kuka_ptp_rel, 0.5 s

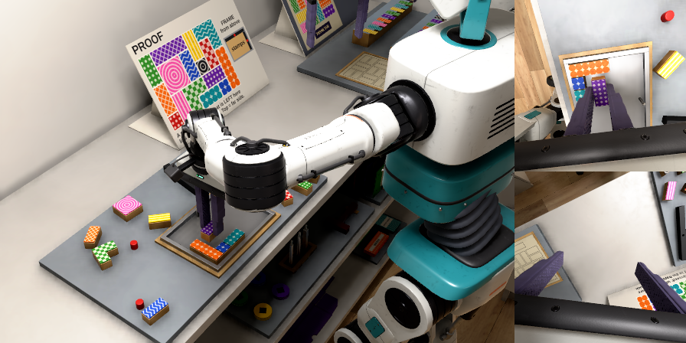R joints 104 20 -84 80 101 -103 76, 498 -82 263, 1 1 -100, 26 97 1, 128. L joints 40 106 -56 124 92 -70 -51, 285 455 77, 0 0 -100, 96 29 0, 23. Torso joints 371. Base. Camera -518 945 992, 61 -47 -63, -61 -79 0

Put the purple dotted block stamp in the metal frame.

R: PTP_REL {A1 0.00, A2 0.05, A3 0.01, A4 0.06, A5 0.01, A6 0.01, A7 0.01}
L: PTP_REL {A1 -2.00, A2 -1.68, A3 -2.51, A4 -1.22, A5 -2.81, A6 3.38, A7 0.38}
L: GRIP(12.3)
